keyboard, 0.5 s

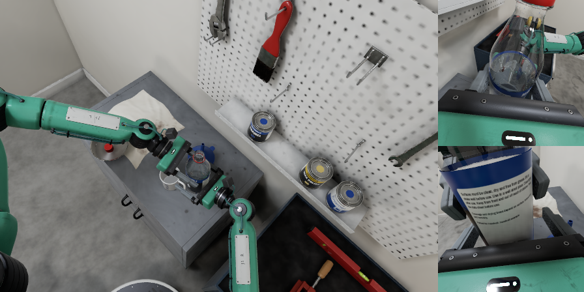R 0 871 348, -78 18 60, 61 -1 79, 110. L 27 803 324, 84 34 -43, -45 0 -89, 65. Camera 1090, 9 88 46, 99 -11 0

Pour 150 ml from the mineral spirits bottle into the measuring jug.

R> a1 L> a55 r7 w42 i4 q16 j1 x4
